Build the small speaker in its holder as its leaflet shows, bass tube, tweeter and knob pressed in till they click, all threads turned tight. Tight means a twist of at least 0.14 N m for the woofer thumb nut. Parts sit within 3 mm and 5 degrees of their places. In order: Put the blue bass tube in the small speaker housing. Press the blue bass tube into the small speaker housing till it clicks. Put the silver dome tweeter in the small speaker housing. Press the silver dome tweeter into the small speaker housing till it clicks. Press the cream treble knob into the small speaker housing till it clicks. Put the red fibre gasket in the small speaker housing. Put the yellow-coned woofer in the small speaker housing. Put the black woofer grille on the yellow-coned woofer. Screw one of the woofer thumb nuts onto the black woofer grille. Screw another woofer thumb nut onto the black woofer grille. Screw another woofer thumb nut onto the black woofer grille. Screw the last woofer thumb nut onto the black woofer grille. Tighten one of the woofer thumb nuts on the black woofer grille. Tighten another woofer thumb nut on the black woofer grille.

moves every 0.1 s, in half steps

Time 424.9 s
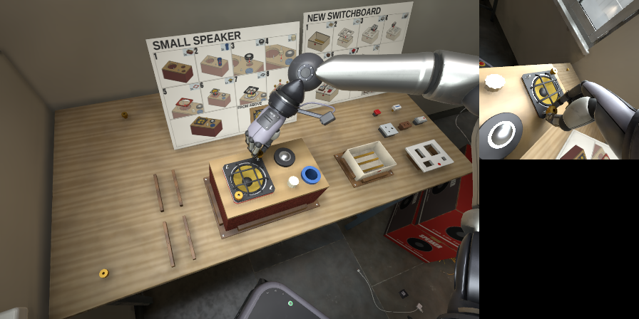C558 R523618328500600500424500435007t512525604i513551606m506538554r492536548e606556322

Rt501507499
Rt501505499i501494498m500500501r500500501
Rt501504499i501496499m499499502r500499501
Rt500504499i500497499m499499503r500499502
Rt500503499m500499503r500499502
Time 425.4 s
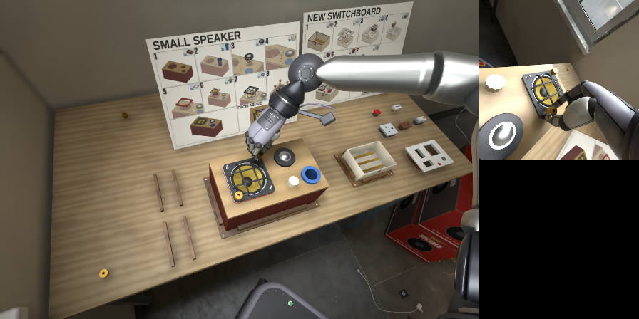C558 R523618328500600500424500435007t513524604i513550606m505537556r492535549e606556322

Ri500497499m500500503r500499503
R499502498
R499504498t501506499i501495499
R499508498t501510498i502491497m500500499r500501499
R499508498t501511497i502489496m500500497r500500498
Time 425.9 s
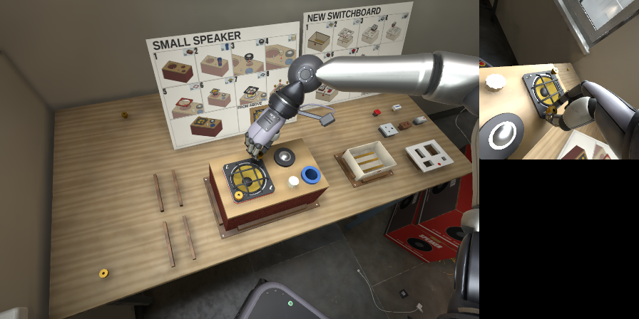C558 R523619328500600500424500435006t513525604i513551606m505537558r492534552e606556322

R499510498t500508498i501491497r500500498
R499508498t500506498i500494498r500500498
R499510498
R499508498r500501499
Rt501509498i501492498
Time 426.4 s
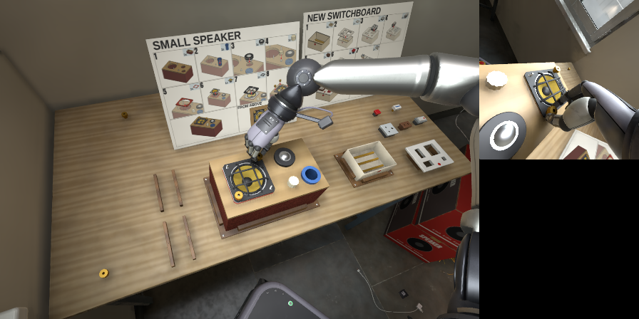C558 R523621328500600500424500435007t512524604i513550605m505537556r492535549e605556322

Rt502512497i502489497m500501498r500501499
Rr500501499
Rt501510498i501490497r500501498
Rt501507499i501493498m500500499
Rt501505499i501496499r500499500
Rt501504499i501497499m500499502r500499502
R499500498500502500500i500497499m500499503r500499503
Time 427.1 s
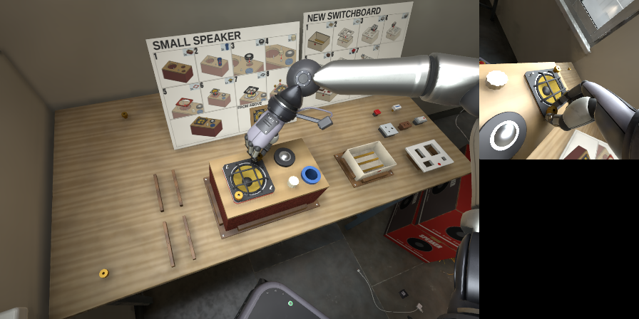C558 R523621328500600500424500435007t513524605i514550606m505537554r492535548e605556322

R499502498502528499500t500503499i500497499m500499504r500499503
R502502499502568499500m500500503r500499503
R502502499502598499500i500497499m500500503r500499503e573554478
R501500497500614500500i501496499
R497500497499618503500t501505499i501490497e560592478
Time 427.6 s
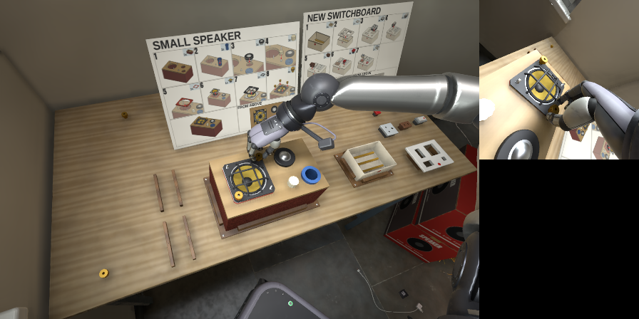C558 R523622328502600500402502483006t512526604i513553606m505536559r492534553e615563319

R496498499501622504500t501508498i502486496m500500498r500501498
R496498501501626504500t501509498i502485496r500500498
R498496501503626503500i502487496m500500497r500500498e483466511
R500496500503624503500t502507499i502489497m500500497r500500498
R500498500503626501500t501504499i501491497
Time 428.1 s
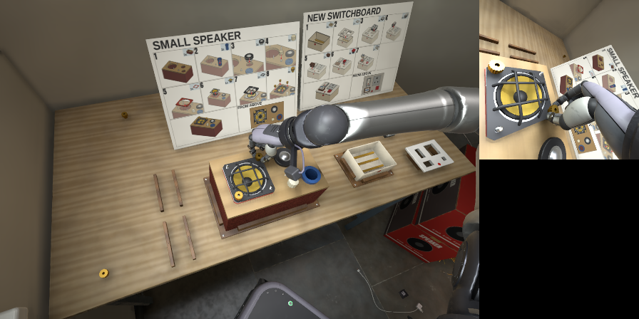C558 R523621328501600499423501564005t513526604i513552606m506537555r492534550e616565319

R500498500503632501500t501503499i501493498m500501499r500501499
R501498497503638501500t500502499i500494498m500500501
R501498496503642501500t499502500i500495499m500500502r500500501
R501498496503644501500t499502500i500496499m500500503r500500502
R500498494502644499500t499502500m500500503r500499503e364470494
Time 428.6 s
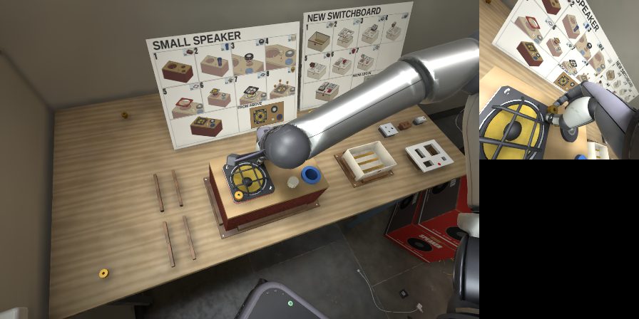C558 R523621329500600499511501599008t512524605i513551606m506537557r492535551e590544322

R500498494504644499500t500502499
R497498492501644497500m500500502e399506492
R497498492501626497500i500497499r500500501e425512493
R497498492502584499500t501502500m500500502r500500501e456514497
Re480508499
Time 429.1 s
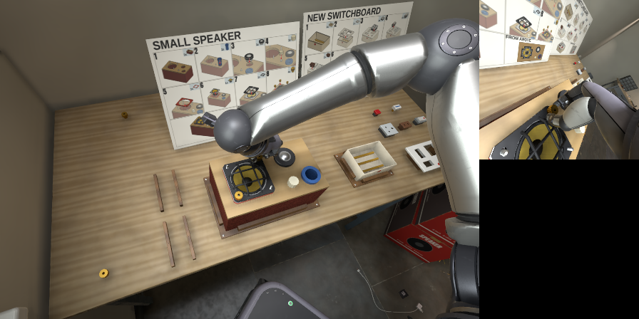C558 R523622328500600500582500557007t512525604i513552606m506537560r492534553e571544320

Rt501503500i501495499r500500501
R501498496500504500500t501502500
R499498496i501496499m500500499
hold
Rt500501500i500496499
Ri500498500m500500501
R497496497500496500500t500499500i500501500m500500501
R497496497500464500500t500498500i500502500
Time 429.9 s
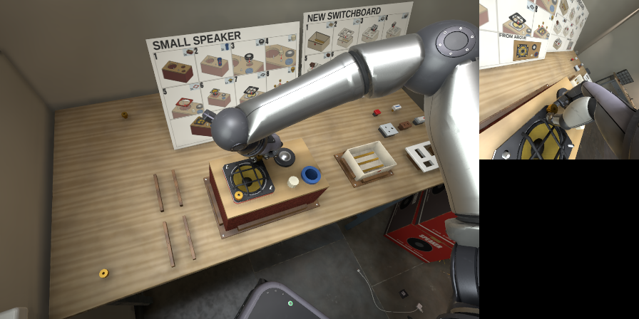C558 R523621328500600500584500555008t512525605i513554607m506537560r492534554e570545320

R499498498500420500500t500496500i500503500
R501498497500384500500t500494500i500503499e567490508
R501498497500366500500
R501498497500360500500t500495500
R499498496500358500500t500501500i500502500m500500501r500500501e631528508
